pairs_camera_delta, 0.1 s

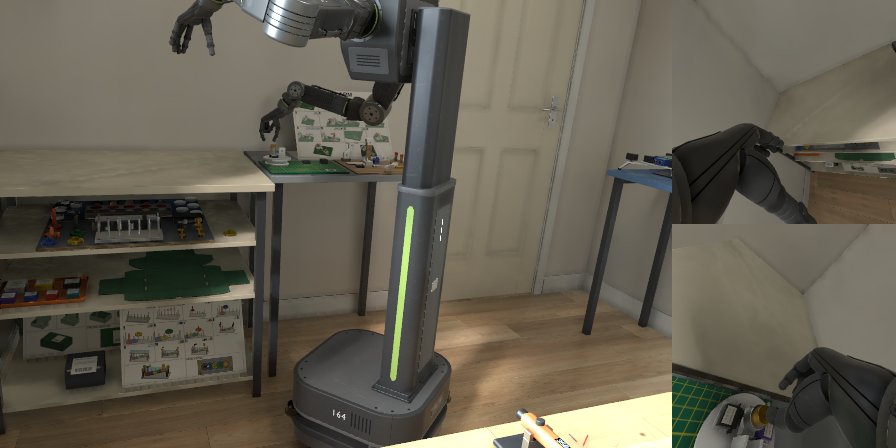R -246 -314 2034, -8 95 31, -99 -10 5, 14, tips 12 21 104, 13 58 106, 6 37 62, -9 34 56, -18 33 50. L -343 -427 1368, -6 95 29, 86 20 -46, 81, tips 13 10 103, 18 -89 104, 3 -90 105, -11 -90 102, -24 -88 86. Base. Camera 1205, 6 -96 -29

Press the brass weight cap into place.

R: position x=+0 y=+0 z=+0 grip=-1 thumb thumb_x=+0 thumb_y=+0 thumb_z=+0 index index_x=+0 index_y=+1 index_z=+0 middle middle_x=+0 middle_y=+0 middle_z=+0 ring ring_x=+0 ring_y=+0 ring_z=-1 little little_x=+0 little_y=+0 little_z=+0 | L: position x=-1 y=+0 z=+1 rotation rx=+0.0 ry=+0.0 rz=-0.1 | base forward=+0 left=+0 turn_left=+0.0
